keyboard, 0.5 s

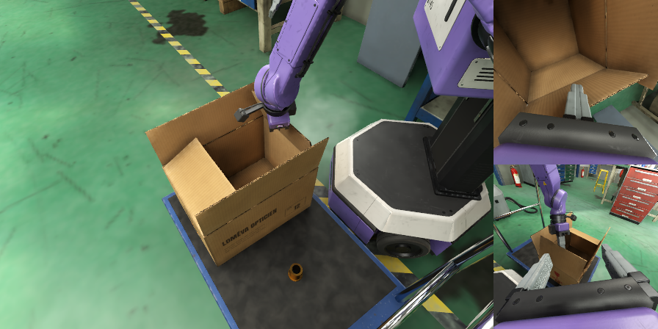R 89 361 754, -46 39 -80, -88 -31 36, 94. L 40 554 563, 2 92 40, -11 -39 91, 0. Camera 1057, -6 79 61, 100 7 0

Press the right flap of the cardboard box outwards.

L> d73 f14 w47 i4 q10 j1
